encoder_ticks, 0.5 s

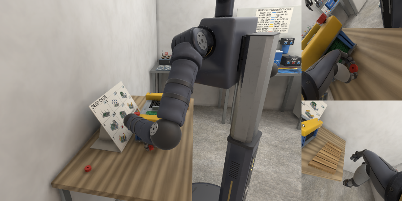R joints -39 38 46 115 84 -55 -40, 360 -471 237, 28 8 -96, 91 29 29, 75, tips 14 2 125, 24 91 126, 7 92 125, -9 40 66, -21 39 59. L joints -22 45 -13 108 74 -63 -81, 263 250 35, 0 0 -100, -1 100 0, 25, tips 15 -26 124, 24 -66 125, 6 -65 126, -10 -40 59, -21 -40 53. Torso joints 838. Base. Camera -290 829 647, 63 -67 -40, -74 -67 -3
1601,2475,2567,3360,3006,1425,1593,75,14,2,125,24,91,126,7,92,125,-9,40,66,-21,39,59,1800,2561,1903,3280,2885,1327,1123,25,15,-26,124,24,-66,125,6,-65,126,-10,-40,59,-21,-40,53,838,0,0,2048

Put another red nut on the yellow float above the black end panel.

1603,2475,2565,3359,3005,1426,1592,75,15,2,125,24,92,126,7,92,125,-9,41,66,-21,39,59,1566,2619,2012,3471,2860,1389,1178,10,15,-35,122,24,-62,124,6,-59,124,-11,-42,57,-21,-41,52,839,0,0,2048
